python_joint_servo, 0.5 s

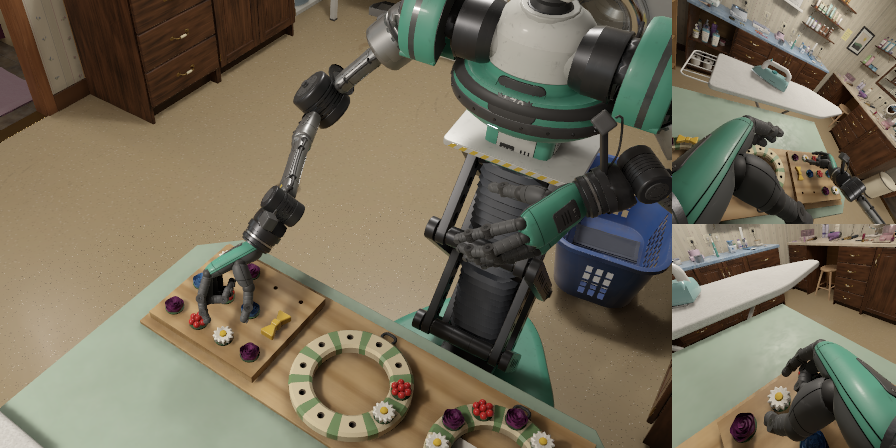R joints 22 42 -31 94 5 -51 110, 607 -289 77, 56 39 -73, 57 -82 0, 33, tips 15 14 124, 15 79 125, 7 43 74, -10 40 66, -21 40 60. L joints 27 45 -10 132 71 -65 77, 432 76 375, -2 -90 -44, -99 -3 12, 96, tips 15 12 123, 21 -106 124, 4 -106 125, -13 -107 122, -28 -104 102. Torso joints 330. Camera 1141 282 1021, -61 -39 -69, -54 84 1
right.servo_j([0.383, 0.731, -0.534, 1.638, 0.084, -0.886, 1.928])
right.gripper.move(0.033)
right.move_thumb(0.015, 0.014, 0.124)
right.move_index(0.015, 0.079, 0.125)
right.move_middle(0.007, 0.043, 0.074)
right.move_ring(-0.010, 0.040, 0.066)
right.move_little(-0.021, 0.040, 0.060)
left.servo_j([0.479, 0.794, -0.175, 2.296, 1.244, -1.140, 1.350])
left.gripper.move(0.096)
left.move_thumb(0.015, 0.012, 0.123)
left.move_index(0.021, -0.106, 0.124)
left.move_middle(0.004, -0.106, 0.125)
left.move_ring(-0.013, -0.107, 0.122)
left.move_little(-0.028, -0.104, 0.102)
torso.move(0.330)

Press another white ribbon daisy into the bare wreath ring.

right.servo_j([0.379, 0.726, -0.530, 1.613, 0.075, -0.867, 1.933])
right.move_thumb(0.016, 0.014, 0.124)
right.move_middle(0.007, 0.044, 0.074)
right.move_ring(-0.010, 0.040, 0.065)
right.move_little(-0.022, 0.040, 0.059)
